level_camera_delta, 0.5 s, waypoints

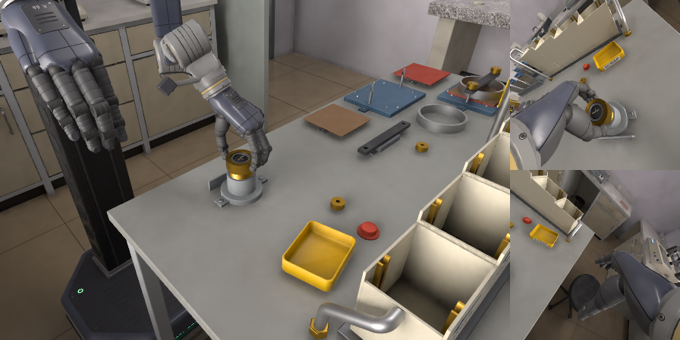R -207 221 419, 0 100 0, 70 0 -71, 96, tips 15 -12 123, 21 106 124, 4 106 125, -13 107 122, -28 104 102. L -35 422 618, -1 100 0, -87 -1 50, 52, tips 16 -14 124, 24 -81 125, 6 -81 125, -10 -40 58, -21 -40 53. Base. Camera 506, -1 59 81, 100 1 0

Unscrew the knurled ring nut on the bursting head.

R500500500500500500500 L500499500501382499485t500484498i499509499m500510498r499499499l500499498 B500500500
